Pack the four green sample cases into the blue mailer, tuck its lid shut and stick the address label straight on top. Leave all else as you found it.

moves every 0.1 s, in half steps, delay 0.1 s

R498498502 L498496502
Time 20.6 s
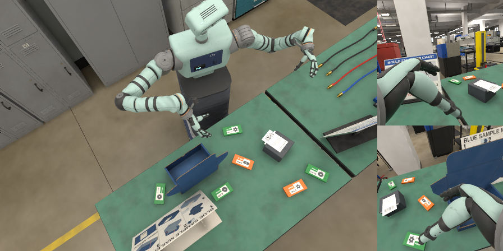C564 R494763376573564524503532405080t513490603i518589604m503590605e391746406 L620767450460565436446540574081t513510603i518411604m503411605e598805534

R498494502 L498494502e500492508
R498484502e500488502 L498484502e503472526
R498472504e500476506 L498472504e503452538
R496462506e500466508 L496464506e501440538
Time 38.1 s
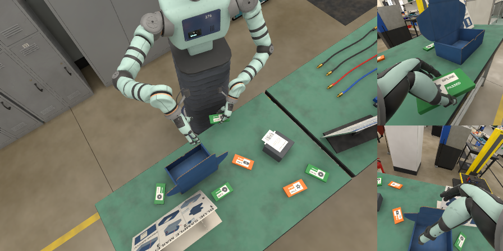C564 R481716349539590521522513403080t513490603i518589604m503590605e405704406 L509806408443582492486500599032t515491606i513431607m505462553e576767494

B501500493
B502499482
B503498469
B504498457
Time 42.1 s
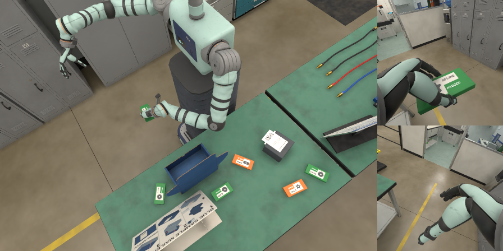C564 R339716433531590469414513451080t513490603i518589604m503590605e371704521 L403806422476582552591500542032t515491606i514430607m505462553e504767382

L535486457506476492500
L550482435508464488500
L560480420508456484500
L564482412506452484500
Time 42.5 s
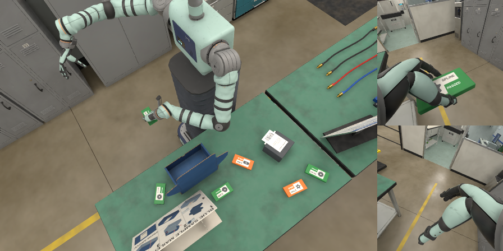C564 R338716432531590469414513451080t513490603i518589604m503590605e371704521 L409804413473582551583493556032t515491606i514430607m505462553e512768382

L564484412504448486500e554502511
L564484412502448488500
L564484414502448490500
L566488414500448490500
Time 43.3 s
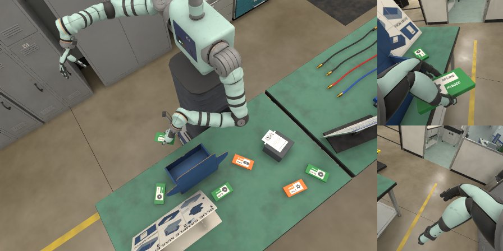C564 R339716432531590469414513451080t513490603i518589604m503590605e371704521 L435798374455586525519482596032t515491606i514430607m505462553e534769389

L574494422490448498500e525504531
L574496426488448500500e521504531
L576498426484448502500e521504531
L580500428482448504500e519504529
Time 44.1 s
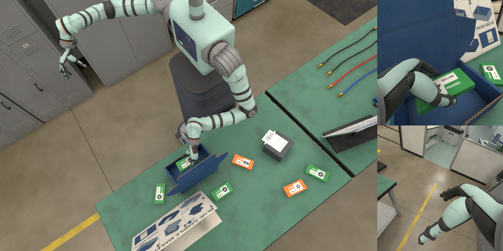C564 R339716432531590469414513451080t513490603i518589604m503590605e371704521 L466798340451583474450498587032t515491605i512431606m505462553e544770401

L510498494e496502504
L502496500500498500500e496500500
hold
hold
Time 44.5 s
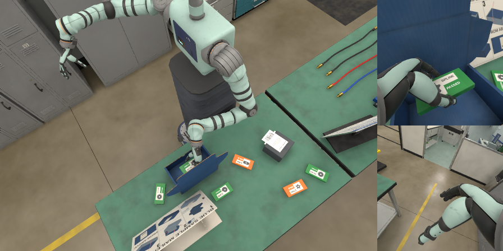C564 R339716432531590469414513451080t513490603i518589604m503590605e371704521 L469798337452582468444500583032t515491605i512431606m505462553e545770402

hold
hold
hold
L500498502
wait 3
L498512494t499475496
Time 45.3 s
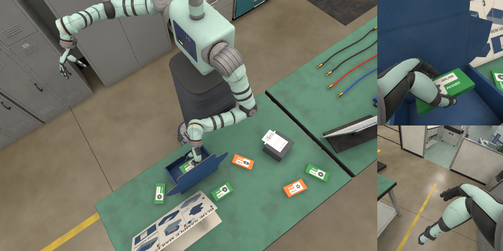C564 R339716432531590469414513451080t513490603i518589604m503590605e371704521 L469798338452582468444500583032t515491605i512431606m505462553e544770402

L496530488498498498500
L496546490
L498556494500500500500e496500490
L500560498e498498490
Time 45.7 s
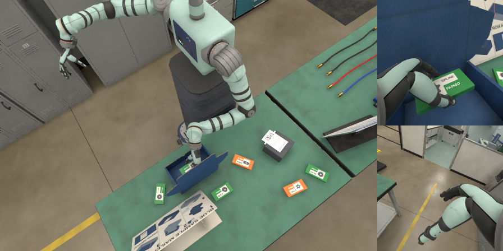C564 R339716432531590469414513451080t513490603i518589604m503590605e371704521 L468805336454582467443501582032t513491605i512431606m505462553e543770401

L502562502e494500494
L502556502e492502496
L502548502
L502538502e486508508
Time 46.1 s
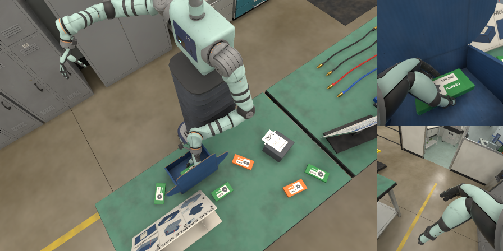C564 R339716432531590469414513451080t513490603i518589604m503590605e371704521 L468819335453582467443501582032t513491605i512431606m505462553e541770399

L502528502t501481498i502519498e484508516
L502516502t500493500i501506500e488506512
Lt500501500i500499500
Lt500501500i500499500
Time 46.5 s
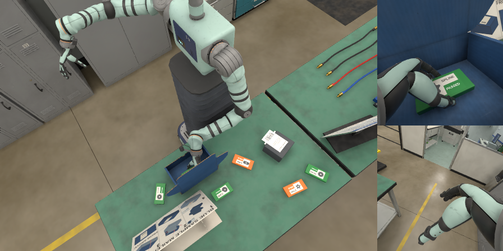C564 R339716432531590469414513451080t513490603i518589604m503590605e371704521 L468826335453582467443501582033t513492605i512430606m505462553e539772402

Lt500502500i500499500
Lt500502500i500498500
Lt499503500
Li499498500
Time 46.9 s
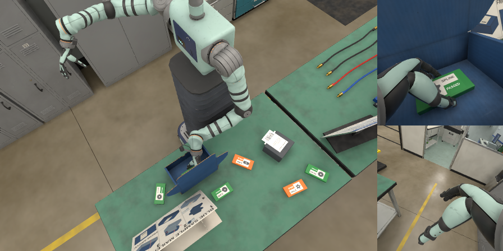C564 R339716432531590469414513451080t513490603i518589604m503590605e371704521 L468826335453582467443501582037t513494605i512428606m505462553e539772402

L502496502
L502478502t499502500i500499500
L500456500t500503500m500501502
L500432500i501498499m500501506e510498502
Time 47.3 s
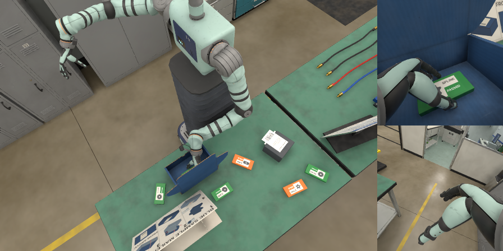C564 R339716432531590469414513451080t513490603i518589604m503590605e371704521 L468823335453582467443501582040t512496605i512426606m505462553e539772402

L500418500500500502500t500504499i501495499m500501507e512496500
L494410498502508504500m500499506e516492492
L484408496502520508500t500505499i500494499m500500505e519486475
L468414495502536512500i500496500m500500503e531474453
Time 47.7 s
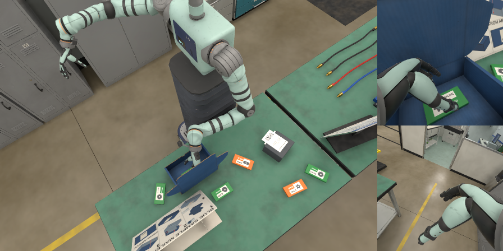C564 R339716432531590469414513451080t513490603i518589604m503590605e371704521 L466803335448581472449498586047t512501605i513421605m505463561e543770400

L458420491502548514500e536460431
L452420491502554514500t500503500i500497500e534448417
L450418493502554510500e524440411
L458430495502544506500e514446424
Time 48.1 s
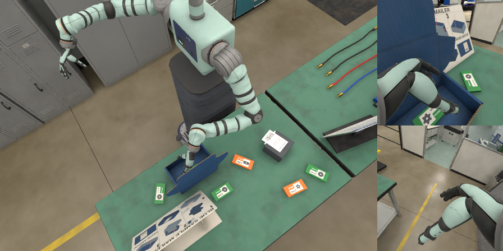C564 R339716432531590469414513451080t513490603i518589604m503590605e371704521 L456788334436577492480493598052t512505604i513417605m505463563e549763388

L468448497500532504500e506456444
L482470500500518504500
hold
hold
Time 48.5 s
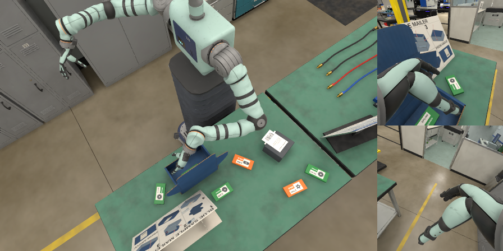C564 R339716432531590469414513451080t513490603i518589604m503590605e371704521 L450779334434575506500493600053t512506604i513416605m505463563e550754376

hold
R502498502
R502506502e500502502 L502508500e490530516
R502522502e498510506 L500522500e481564535
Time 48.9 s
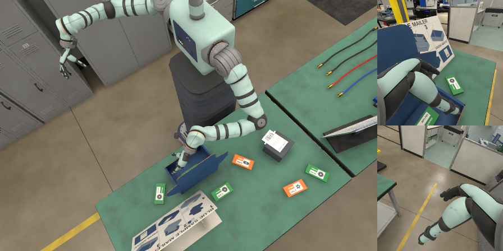C564 R339717432531590469414513451080t513490603i518589604m503590605e371704522 L450780334434575506500492600053t512506604i513416605m505463563e550756378

R500538502e498524506 L500538502e475582541
R500546502e498532506 L500548502e473584543
R500548502e498536506 L502548502e475576539
R502540502e498532504 L502538502e479566529
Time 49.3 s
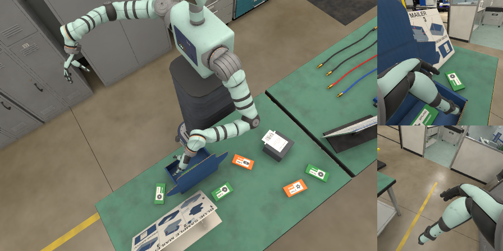C564 R339727432531590469414513451080t513490603i518589604m503590605e371708523 L450789334434575506500492600053t512506604i513416605m505463563e546769385

R502534502e496532504 L502536502e477564525
R502532502e496530502 L502534502e475566525
R504522502e496526500 L500524502e473562523
Re498508500 Le473540521
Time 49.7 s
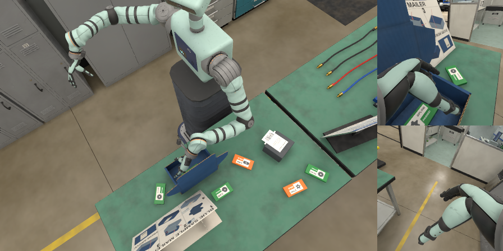C564 R339735432531590469414513451080t513490603i518589604m503590605e370716524 L450798334434575506500492600053t512506604i513416605m505463563e541784391

hold
hold
hold
hold
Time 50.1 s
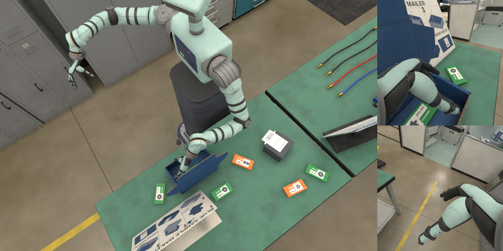C564 R339735432531590469414513451080t513490603i518589604m503590605e370717524 L450798334434575506500493600053t512506604i513416605m505463563e538789394

L494472498498492500500
L482444494498484500500
L468420489498476498500
L458404483498468498500
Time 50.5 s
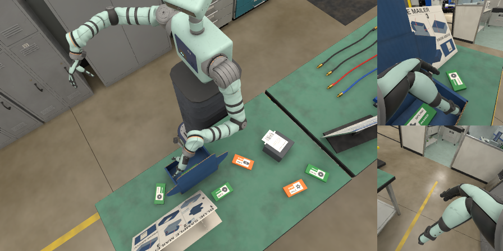C564 R339735432531590469414513451080t513490603i518589604m503590605e370717524 L447790333434575500492493599053t512506604i513416605m505463563e533790393

L447404467498464500500
L443414452496464500500
L450422435496464498500
L464428423498464500500
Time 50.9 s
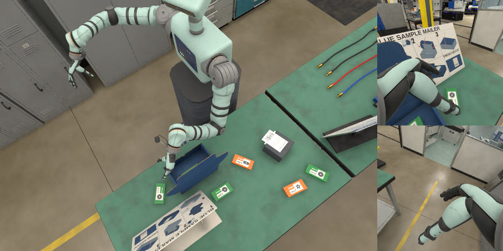C564 R339736432531590469414513451080t513490603i518589604m503590605e370717524 L435771324437575481467495594053t512506604i513416605m505463563e505789386

L488432412498462500500e422444444
L514436410498460500500e448442443
L546444419498460500500e469452453
L574450432498460500500e487466464
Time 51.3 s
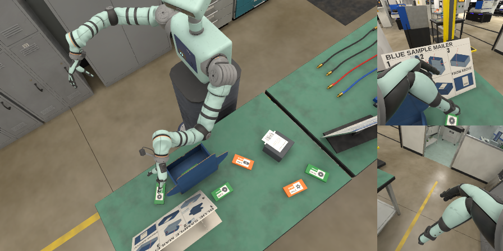C564 R339736432531590469414513451080t513490603i518589604m503590605e370717524 L434757304445575464442495581053t512506604i513416605m505463563e486777375

L597458461498462500500e500484482
L610466489498464500500e506500498
L614474511498466500500e508510508
L613482523500468498500e508514512
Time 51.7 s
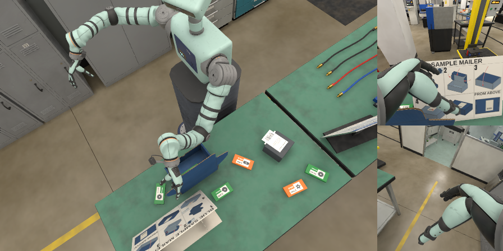C564 R339735432531590469414513451080t513490603i518589604m503590605e370717525 L455749297456575450422495562053t512506604i513416605m505463563e485773371

L613486531500470498500e508516514
L611490537500470500500e508516516
L613496539502470498500e512516514
L613500539502470498500e516516512
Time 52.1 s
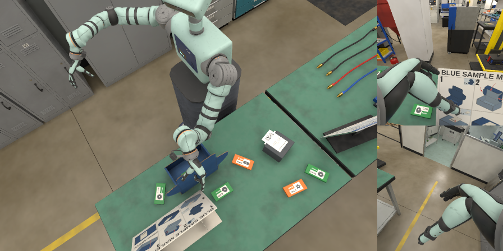C564 R339736432531590469414513451080t513490603i518589604m503590605e370717524 L480747303467574442410495544053t512506604i513416605m505463563e487777374

L613502537502470500500
L613504537502470500500
L611510535502468498500
L613514533504468498500
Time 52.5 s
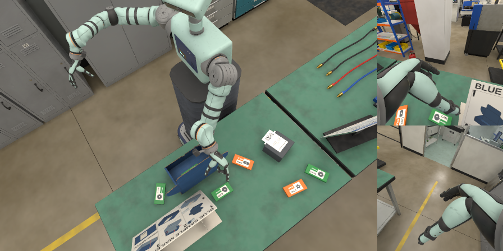C564 R339735432531590469414513451080t513490603i518589604m503590605e370717524 L505748311480575437403494523053t512506604i513416605m505463563e490780376

L613518533504470498500
L613522533502468498500
L611524531502468498500e556518510
L611526529502468500500e560518512
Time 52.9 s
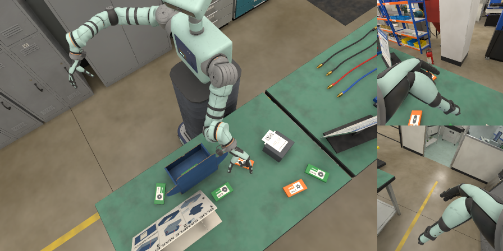C564 R339736432531590469414513451080t513490603i518589604m503590605e370717524 L529753317495576436400494501053t512506604i513416605m505463563e498784378

L611532527502470500500e561518518
L609536527504470498500e561518522
L609538525504468498500e561516526
L607540523502468500500e561514528
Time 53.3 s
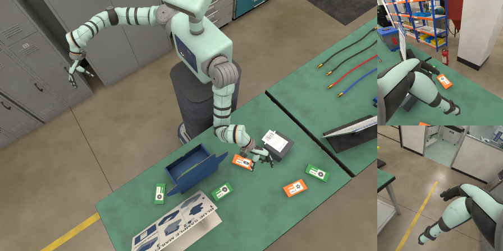C564 R339736432531590469414513451080t513490603i518589604m503590605e370717524 L553761322509578438403494478053t512506604i513416605m505463563e511787382

L605544523502470500500
L605548521504470498500
L605550519504470498500e557506528
L603554519502472498500e557502528
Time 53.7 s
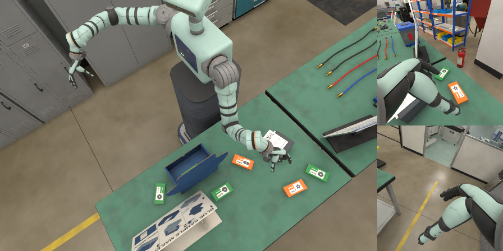C564 R339736432531590469414513451080t513490603i518589604m503590605e370717524 L576771327523579444410495456053t512506604i513416605m505463563e523790387

L601556519502472500500e553498525
L601556517502470500500e552494517
L598558515502472498500e550490513
L598562513504472498500e550486507
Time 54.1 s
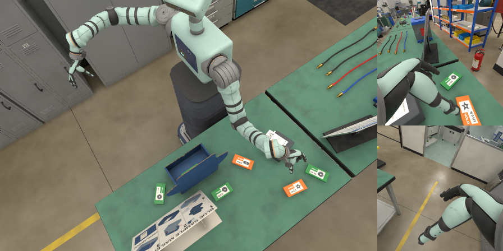C564 R339736432531590469414513451080t513490603i518589604m503590605e370717524 L601786330536581453423496436053t512506604i513416605m505463563e537789392

L596562513504472498500e550480501
L596564513502472498500e552476495
L594566511502474500500e554468487
L590564512502474500500e553462479
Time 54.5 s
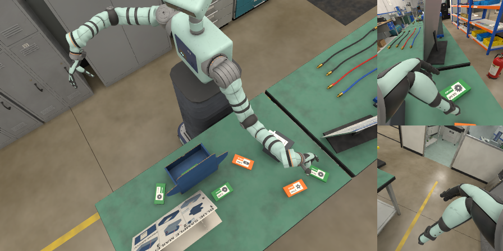C564 R339736432531590469414513451080t513490603i518589604m503590605e370717524 L622801332545582464439499421053t512506604i513416605m505463563e549783390

L574550510502478498500
L552534509502486498500
L526516505500494500500
L508502504
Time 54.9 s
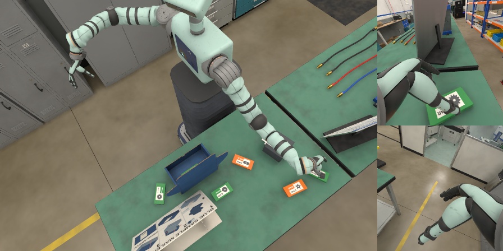C564 R339735432531590469414513451080t513490603i518589604m503590605e370717524 L634810334549582471448501414053t512506604i513416605m505463563e555777386

hold
hold
hold
hold
L500514500
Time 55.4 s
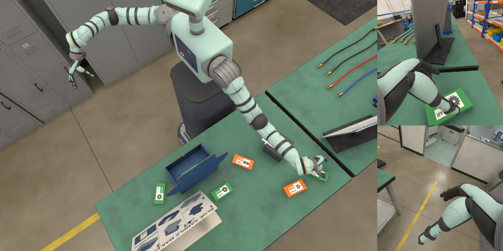C564 R339736432531590469414513451080t513490603i518589604m503590605e370717524 L634810334549582471448500414053t512506604i513416605m505463563e556776386

L496534498500498500500
L494550496
L492558496498498500500
L494552498
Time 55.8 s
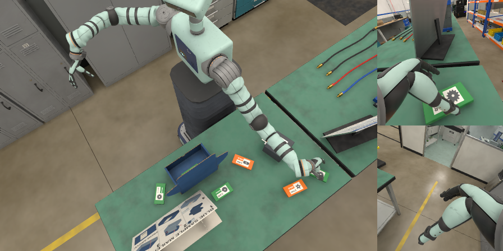C564 R339736432531590469414513451080t513490603i518589604m503590605e370717524 L633817333549582471449501414053t512506604i513416605m505463563e556776385

L498540502t500497500i500504500
L500522504t500491500i500509500
L502506504t500488500i500512500
L502498502t500489500i500512500
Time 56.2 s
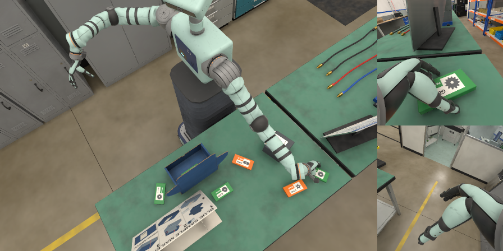C564 R339736432531590469414513451080t513490603i518589604m503590605e370717524 L632827332550582471450500414048t513502605i513421605m505463563e556775383

L500498502t500489500i500505500
Lt500495500i500505500
Lt500496500i500506500
Lt500485499i501518498m500500498
Lt501473495i503529494m500500497
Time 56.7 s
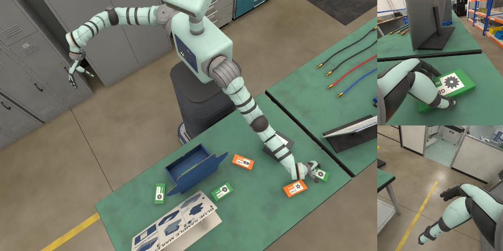C564 R339736432531590469414513451080t513490603i518589604m503590605e370717524 L632827332550582471450500414033t513492605i513430605m505463562e556774382

Lt501469493i503531492
L500488500t502467492i503532491m500500497
L500474502
L502460502m500500497
L500452504
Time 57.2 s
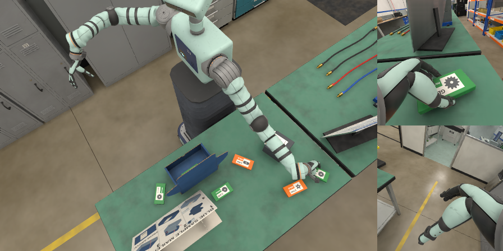C564 R339736432531590469414513451080t513490603i518589604m503590605e370717524 L632825332549582471450500414032t513491605i513431605m505463558e555775383

L500456504
L500468502t502470493i504530492m500500498
L500482502t502471494i504529493m500500498
Lt502472494i503528493m500500498
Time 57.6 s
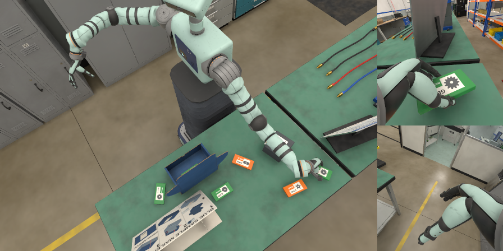C564 R339736432531590469414513451080t513490603i518589604m503590605e370717524 L632816332549582471450500414032t513491605i513431605m505463556e555776384

Lt501473495i501527494m500500498
Lt502473495
L498494502500502500500t502472494i502528493m500499498
L486480498500514502500e497514522
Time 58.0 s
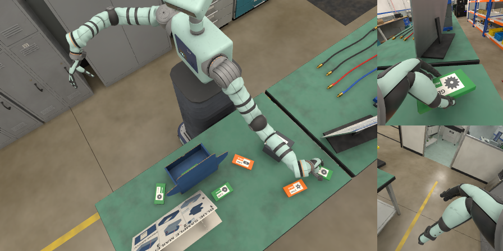C564 R339736432531590469414513451080t513490603i518589604m503590605e370717524 L632816332549582471450500414032t513491605i513431605m505463554e555776384

L472462495498526504500e491528540
L458442491496540504500e485534552
L444428488496550506500e485534554
L432422484494554506500e485526548
